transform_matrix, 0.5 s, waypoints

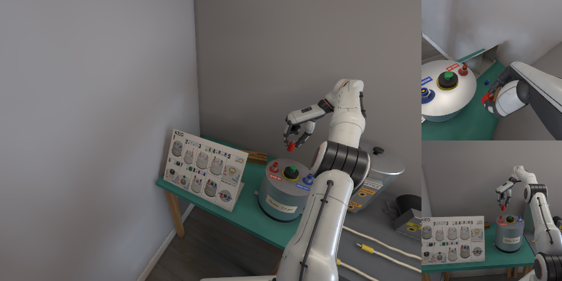R 644 -260 280, -8 3 -100, 29 96 1, 9, tips 21 45 176, 23 86 178, 9 63 89, -14 60 80, -31 60 72. Base. Camera 29 151 787, 79 -3 -61, -4 -100 0
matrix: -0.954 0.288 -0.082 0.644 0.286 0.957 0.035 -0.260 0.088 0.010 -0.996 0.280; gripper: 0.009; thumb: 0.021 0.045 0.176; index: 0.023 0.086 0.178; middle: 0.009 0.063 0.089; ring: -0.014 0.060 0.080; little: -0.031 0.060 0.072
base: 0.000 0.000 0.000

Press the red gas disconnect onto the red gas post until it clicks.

matrix: -0.955 0.280 -0.093 0.596 0.278 0.960 0.035 -0.209 0.099 0.008 -0.995 0.321; gripper: 0.000; thumb: 0.023 0.067 0.170; index: 0.026 0.064 0.170; middle: 0.009 0.063 0.090; ring: -0.014 0.061 0.079; little: -0.030 0.059 0.073
